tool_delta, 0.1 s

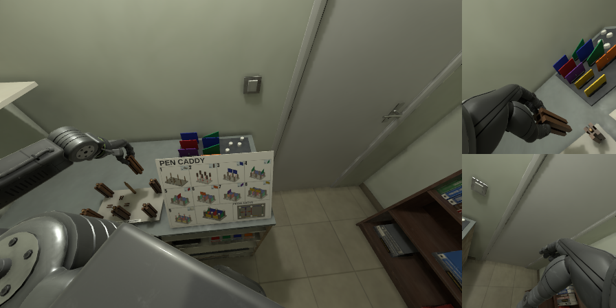R 429 115 254, 0 100 0, 39 0 92, 81, tips 13 -10 103, 18 89 104, 3 90 105, -11 90 102, -24 88 86. L -384 448 368, 1 100 0, 8 0 -100, 19, tips 13 -22 104, 20 -53 105, 5 -54 105, -8 -35 47, -18 -36 43. Base. Head 23 49. Camera 678, 0 75 66, 100 0 0

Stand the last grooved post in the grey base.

R500500500 L446526501500500498486t501486497i499508497m499506498r500500500l500500500 B500500500
